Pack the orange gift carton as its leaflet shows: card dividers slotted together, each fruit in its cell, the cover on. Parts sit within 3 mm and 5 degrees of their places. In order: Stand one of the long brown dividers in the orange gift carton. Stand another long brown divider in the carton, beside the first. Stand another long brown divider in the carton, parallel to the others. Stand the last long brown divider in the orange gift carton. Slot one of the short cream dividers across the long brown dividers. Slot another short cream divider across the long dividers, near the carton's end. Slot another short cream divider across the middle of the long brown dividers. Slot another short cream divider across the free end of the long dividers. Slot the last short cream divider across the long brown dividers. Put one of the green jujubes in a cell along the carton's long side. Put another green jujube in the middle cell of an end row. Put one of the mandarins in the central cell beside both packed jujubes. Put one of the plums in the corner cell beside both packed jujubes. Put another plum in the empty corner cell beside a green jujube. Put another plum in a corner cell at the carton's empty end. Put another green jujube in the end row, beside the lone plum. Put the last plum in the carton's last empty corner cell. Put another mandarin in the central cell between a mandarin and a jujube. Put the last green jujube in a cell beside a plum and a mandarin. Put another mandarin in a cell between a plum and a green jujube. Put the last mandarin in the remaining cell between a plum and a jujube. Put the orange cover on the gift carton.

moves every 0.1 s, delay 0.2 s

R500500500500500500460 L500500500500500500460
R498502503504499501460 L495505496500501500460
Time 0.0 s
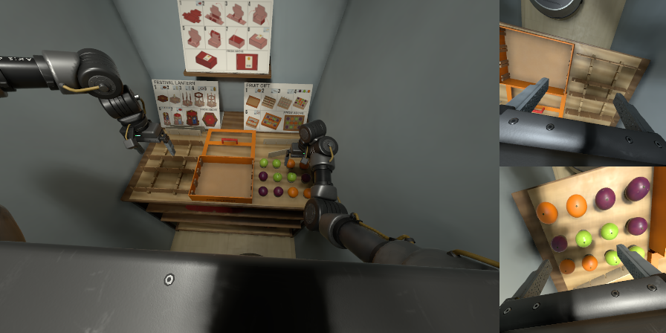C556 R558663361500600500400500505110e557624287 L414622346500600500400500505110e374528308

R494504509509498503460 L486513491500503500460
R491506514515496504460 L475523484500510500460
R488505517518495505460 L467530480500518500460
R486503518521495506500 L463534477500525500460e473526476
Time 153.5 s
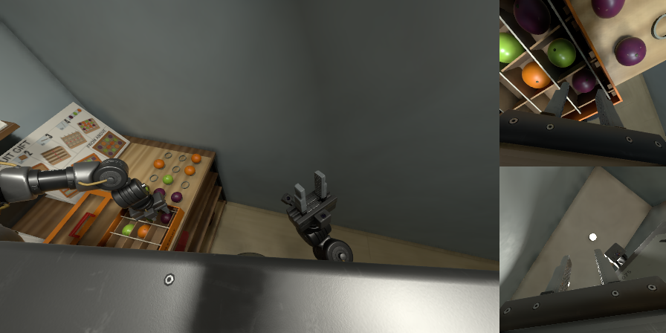C556 R530570288471406519416515449040e561639206 L405670307500600500585500553046e356571285

L470499555e506494512
L471503553
L478508541
L485511528
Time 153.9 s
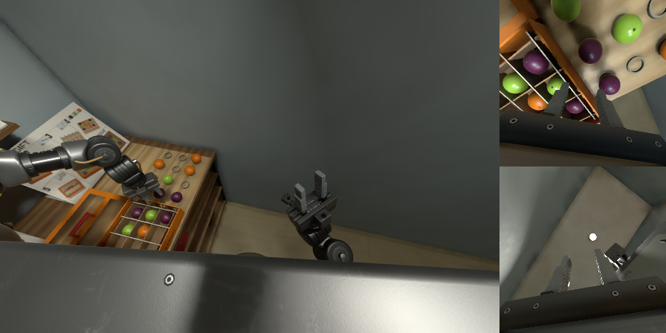C556 R530570288471406519416515449040e561639206 L393668329500600500585500553046e358568289

L492509513
hold
L499501500
hold
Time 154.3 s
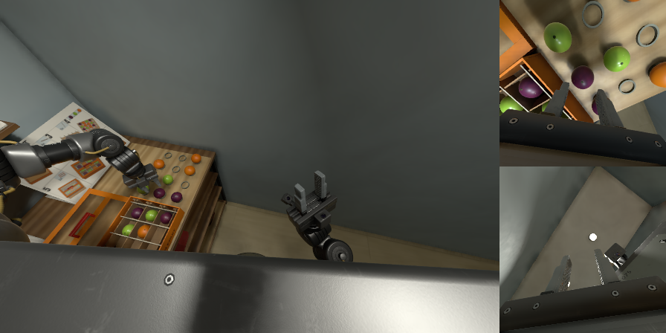C556 R530570288471406519416515449040e561639206 L390671334500600500585500553046e360570292

hold
hold
L500509500500499500518
L500519500
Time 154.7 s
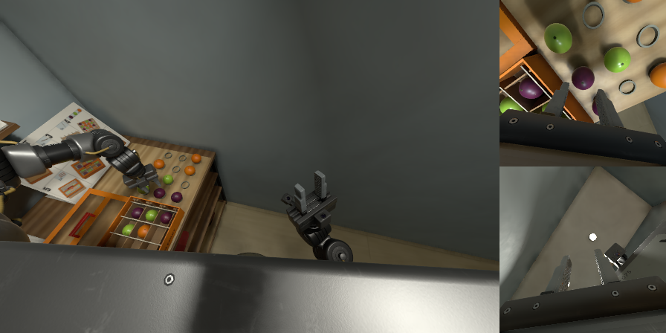C556 R530570288471406519416515449040e561639206 L390671334500600500585500553046e360570292

L501526500
L501527501
L500524500
L500520500
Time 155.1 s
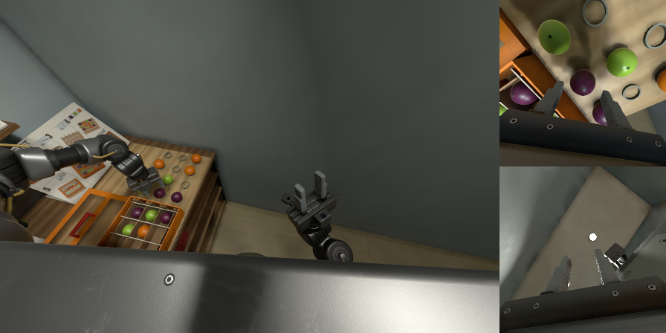C556 R530570288471406519416515449040e561639206 L390679334500600500585500553064e363574293

L500511500
hold
L500500500
hold
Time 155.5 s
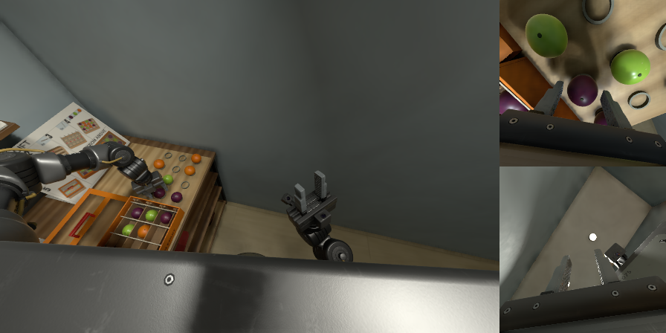C556 R530570288471406519416515449040e561639206 L390685334500600500585500553064e364577294

hold
L500500500500500500480
hold
hold
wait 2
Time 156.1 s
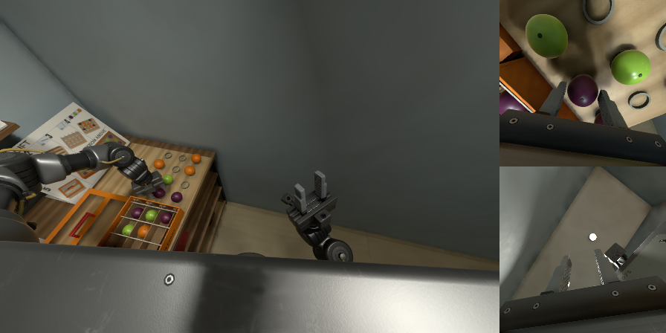C556 R530570288471406519416515449040e561639206 L390685334500600500585500553051e364578294

hold
L501491500500500500491
L501477500
L499460496
L495449488
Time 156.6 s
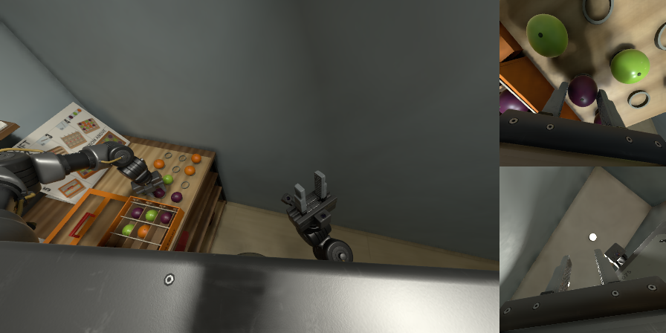C556 R530570288471406519416515449040e561639206 L390681334500600500585500553049e363576293

L490452473
L483469454
L478486438
L475496431
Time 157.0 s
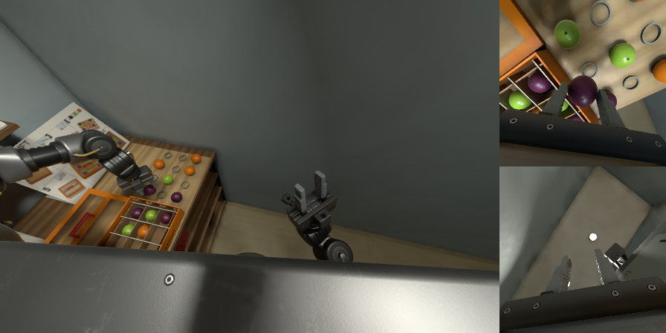C556 R530570288472406519416515449040e561639206 L387665325500600500585500553049e354566283

L475500432
L476501432
L476501433
L476500433
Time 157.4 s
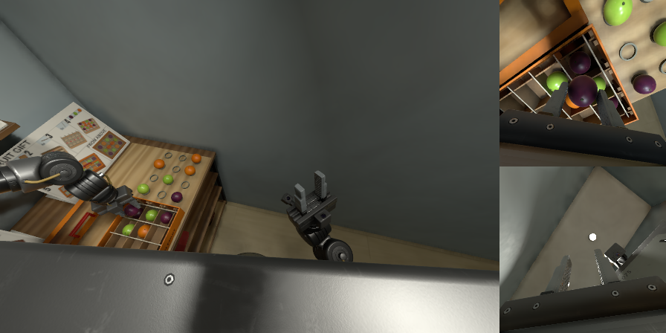C556 R530570288471406519416515449040e561639206 L378664299500600500585500553049e345559262

L476501433
Re500501500 L477501434e496473450
L479503441
L484505455
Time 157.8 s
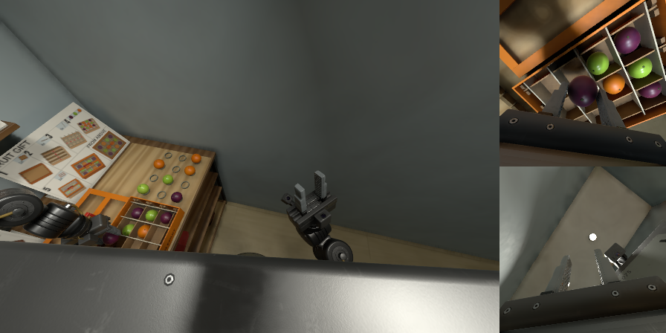C556 R530570288471406519416515449040e561639206 L368665273500600500585500553049e341549242

L489506470
L495503487
hold
L500500500
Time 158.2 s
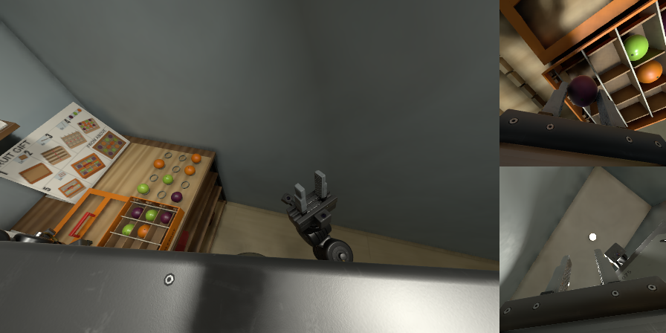C556 R530570288471406519416515449040e561639206 L363666260500600500585500553049e341544234

L500500500
L500501500
L500508500
L500517499
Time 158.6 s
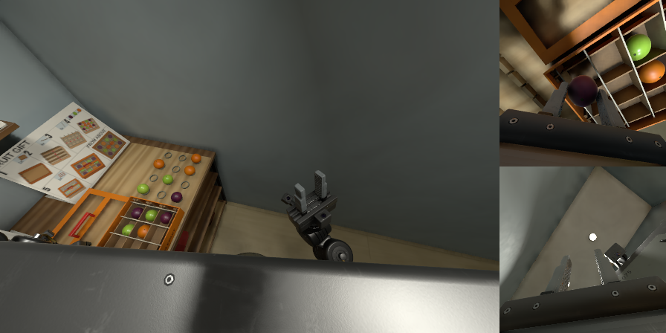C556 R530570288471406519416515449040e561639206 L363667260500600500585500553049e341544234

L500524499
L500524500
L499521500
L500517500
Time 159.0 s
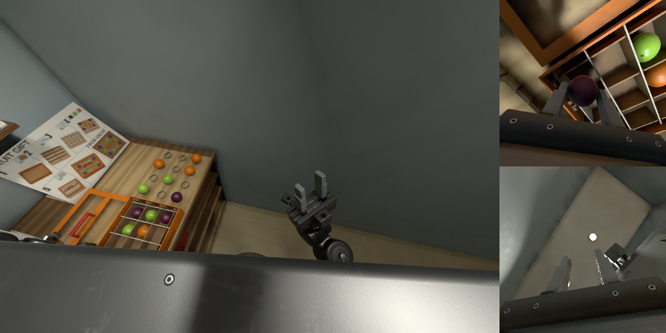C556 R530570288471406519416515449040e561639206 L363675260500600500585500553049e341549239

L500514500
L501512500
hold
hold
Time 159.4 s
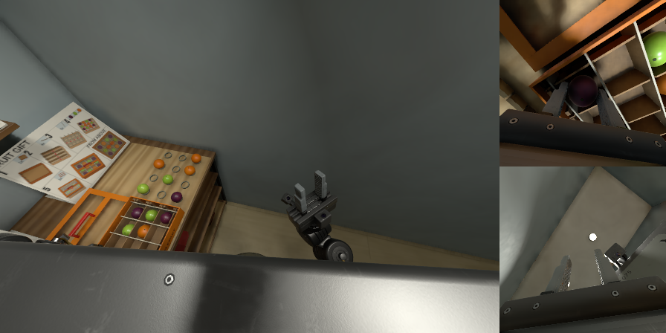C556 R530570288471406519416515449040e561639206 L363681260500600500585500553049e341553244

hold
L500500500
L500500500
L500500500500500500510
L500500500500500500503
hold
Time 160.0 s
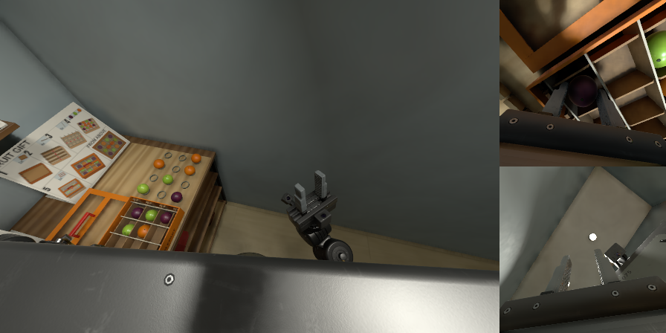C556 R530570288471406519416515449040e561639206 L363681260500600500585500553049e341554245

hold
hold
hold
hold
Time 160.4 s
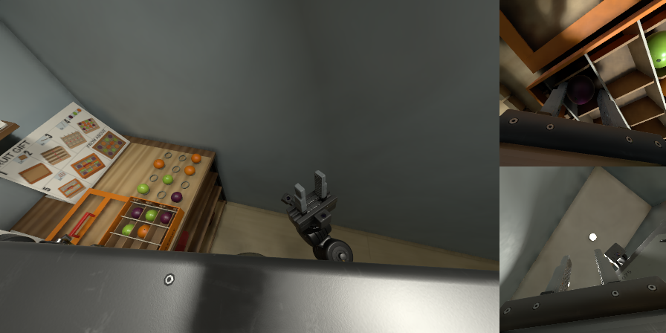C556 R530570288471406519416515449040e561639206 L363681260500600500585500553052e341554245

hold
L500485500500500500493
L500471503
L501462518
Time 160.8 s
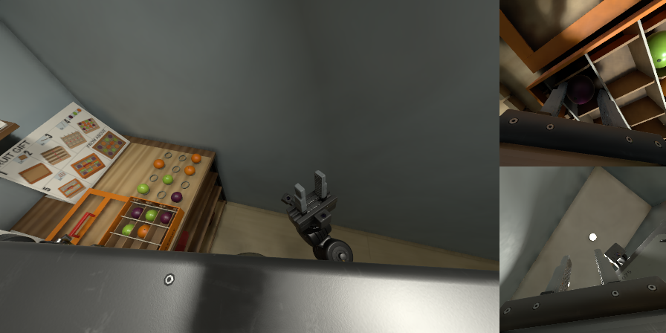C556 R530570288471406519416515449040e561639206 L363678260500600500585500553052e341553243

L503465536
L504477554
L504489565499500500500
L505498571
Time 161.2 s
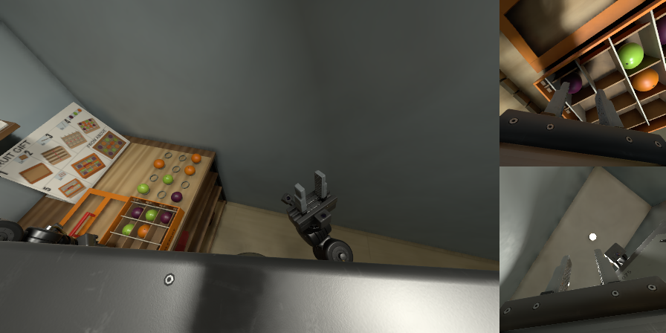C556 R530570288472406519416515449040e561639207 L364667275500600500585500553045e341548241

L505500570
L505500568
L505499568e513518551
L505499569e516515552
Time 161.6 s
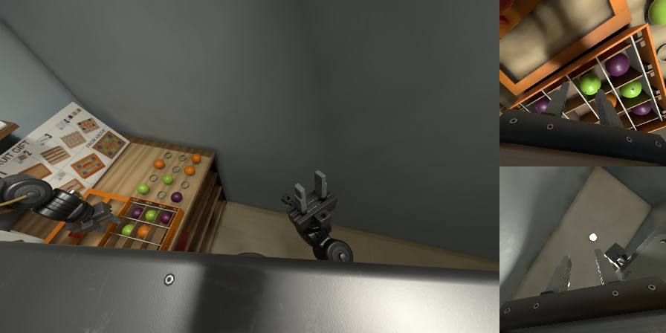C556 R530570288471406519416515449040e561639206 L365667297501600499585500553045e343557256

L505500570e520513554
L505503567
L504504564
L504508550
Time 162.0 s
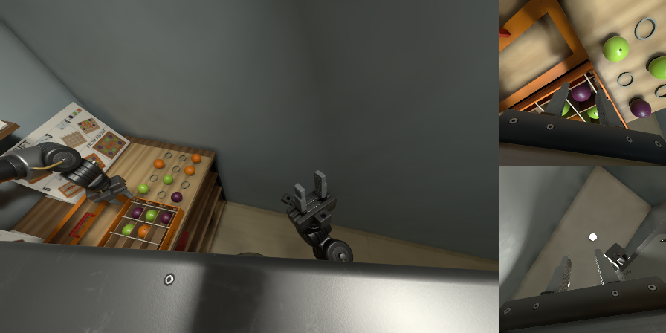C556 R530570288471406519416515449040e561639206 L367667324501600499585500553045e350563277

L503510535
L501509517
hold
hold
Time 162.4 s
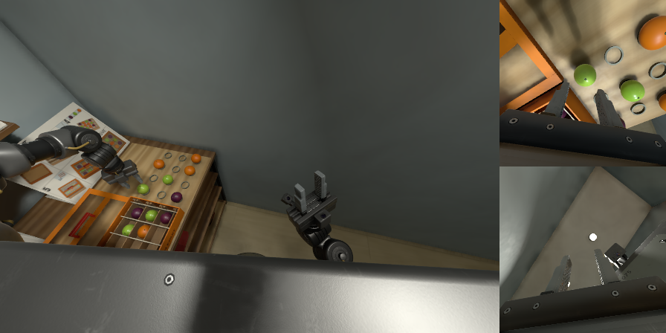C556 R530570288472406519416515449040e561639206 L368670340500600499585500553045e358568290

hold
hold
L501510500500500500519
L501520500
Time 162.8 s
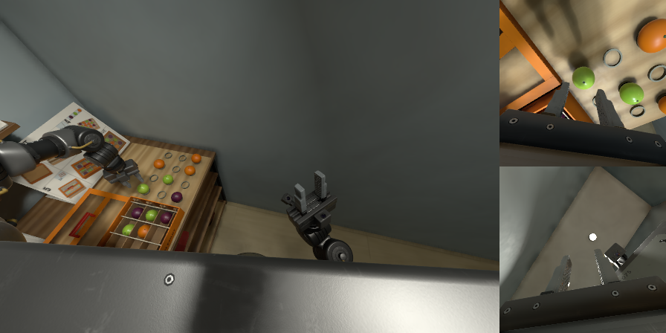C556 R530570288471406519416515449040e561639206 L368671340500600499585500553045e359568290

L500527499
L500526499501500501500
L500524500
L501519500
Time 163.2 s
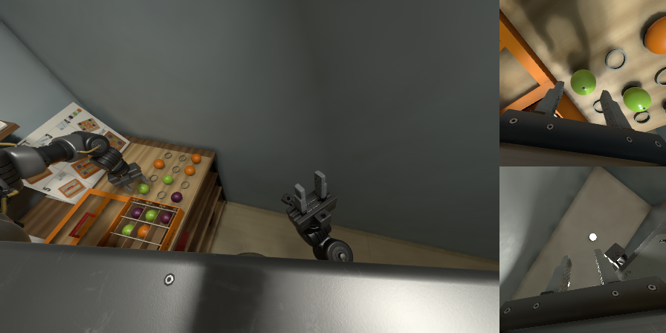C556 R530570288471406519416515449040e561639206 L368679339500600499585500553064e361573292

L500512500500500500500
hold
hold
hold
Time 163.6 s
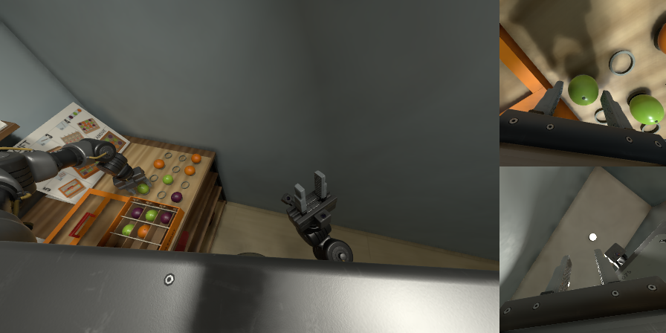C556 R530570288471406519416515449040e561639206 L368685340500600500585500553064e363576293

L500499499500500500479
hold
hold
L500500500
hold
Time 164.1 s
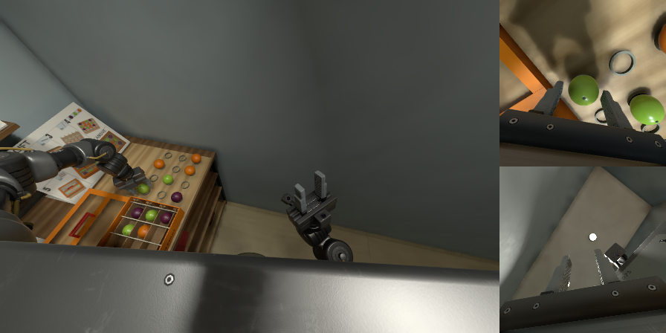C556 R530570288471406519416515449040e561639206 L368685340500600500585500553053e363576293

hold
L500498500500500500494
L500487500
L500473499
L501457494
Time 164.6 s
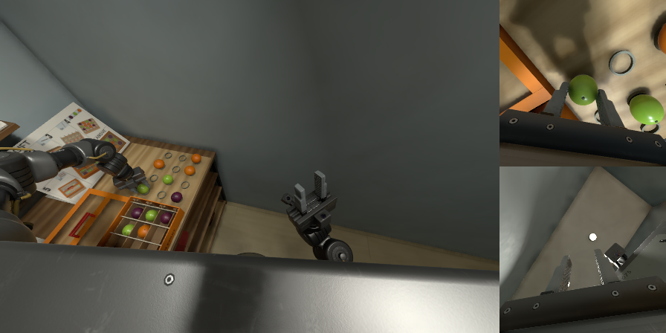C556 R530570288471406519416515449040e561639206 L368684340500600500585500553047e362575292

L502450484
L505459465
L507476448
L508491437
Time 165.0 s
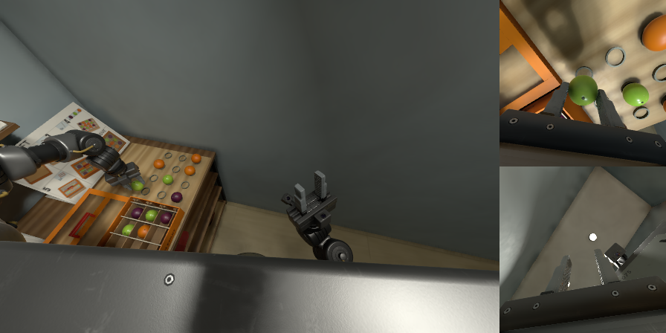C556 R530570288471406519416515449040e561639206 L369668336499600500585500553047e354565284

L509497434
L510500434
L510500434
L510500434
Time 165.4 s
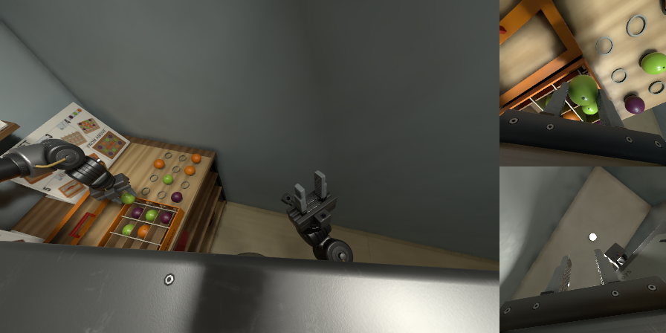C556 R530570288471406519416515449040e561639206 L372664313499600500585501553047e346561267

L509499434
L509499434
L509499435
L509500437
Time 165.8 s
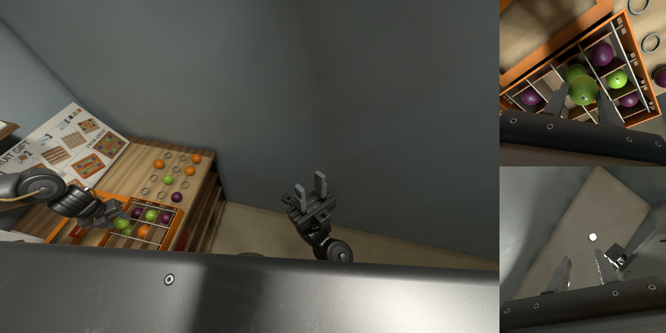C556 R530570288471406519416515449040e561639206 L375664287499600500585501553047e342555251

L509502439e498484468
L507504451
L505505465
L502504480
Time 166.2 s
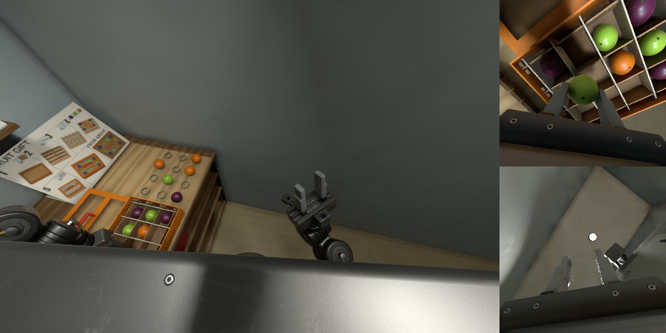C556 R530570288471406519416515449040e561639206 L379665263499600500585501553047e341549240

hold
hold
hold
hold
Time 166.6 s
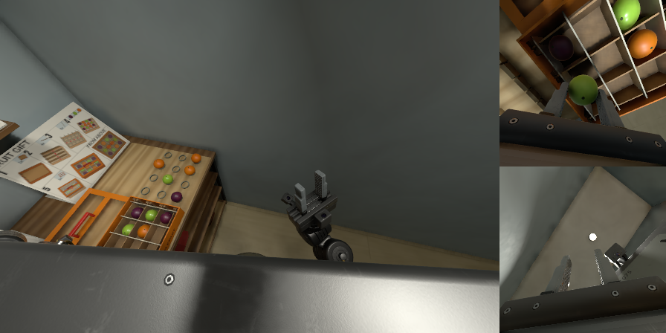C556 R530570288471406519416515449040e561639206 L380666256500600500585500553047e341548239

L500509500
L500519500
L500525501
L500524501
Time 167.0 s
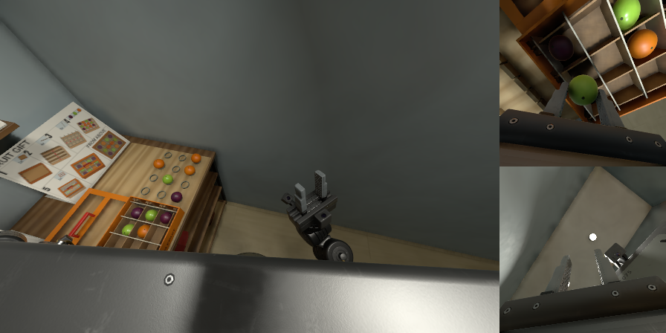C556 R530570288471406519416515449040e561639206 L380668256500600500585500553047e341550241

L500521500
L501517499
L501514499
L501511500
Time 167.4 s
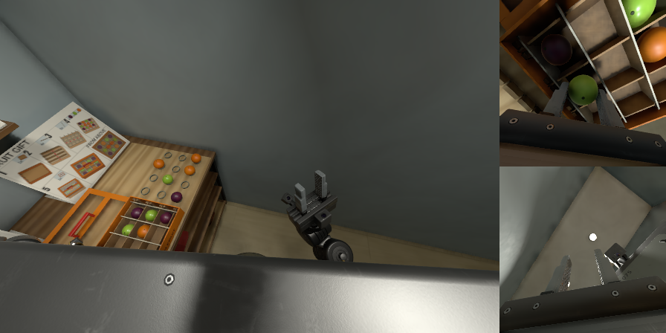C556 R530570288471406519416515449040e561639206 L380677256500600500585500553047e342556247

L500507501
hold
hold
hold
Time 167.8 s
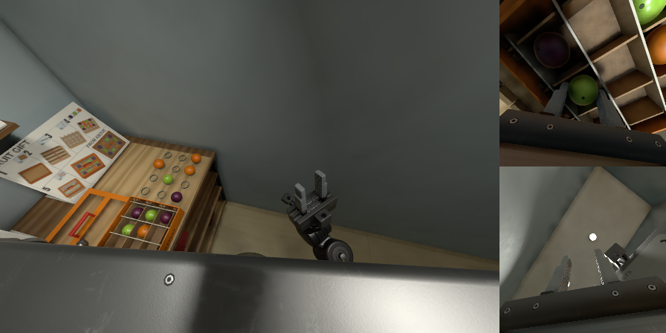C556 R530570288471406519416515449040e561639206 L380681256500600500585500553047e342559249

L500500500500500500510
L500500500500500500503
hold
hold
hold
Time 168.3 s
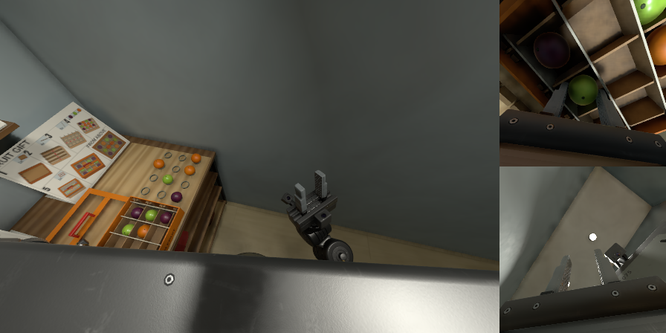C556 R530570288471406519416515449040e561639206 L380681256500600500585500553053e342559249

hold
hold
hold
L500486500500500500495
L501472503
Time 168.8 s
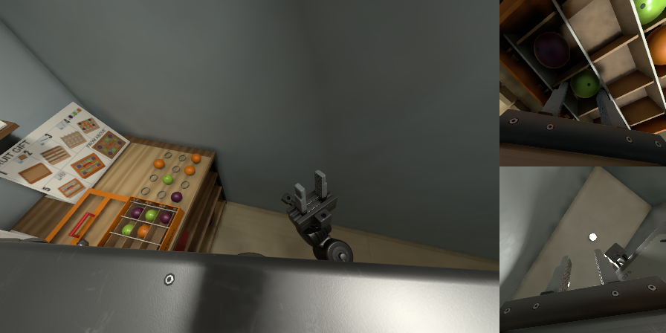C556 R530570288471406519416515449040e561639206 L380681256500600500585500553050e342559249

L508463516
L516465533
L523476550
L526489559
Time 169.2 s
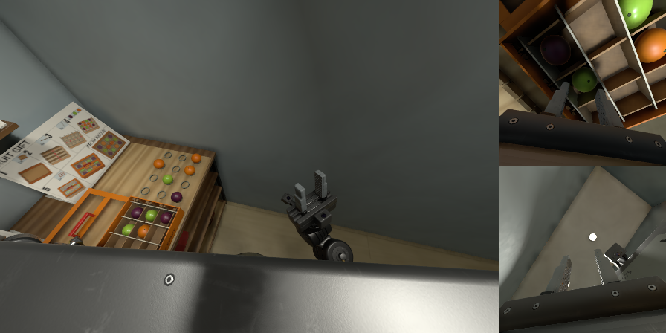C556 R530570288471406519416515449040e561639206 L381671260500600500585500553045e341553245

L528498564e512526558
L528500564e518523563
L529499563e522518563
L530499562e525517559
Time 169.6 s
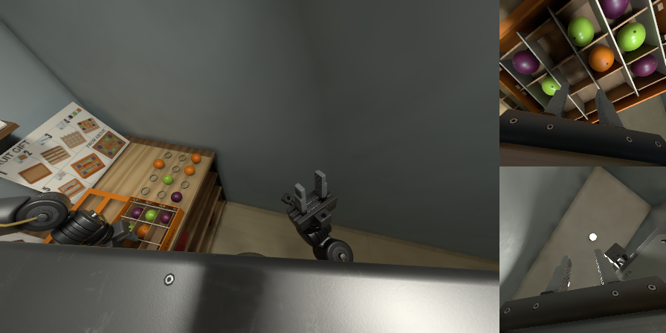C556 R530570288471406519416515449040e561639206 L392667284500600500585500553045e346562264

L529499562e528512556
L529501563
L528502562
L527504558
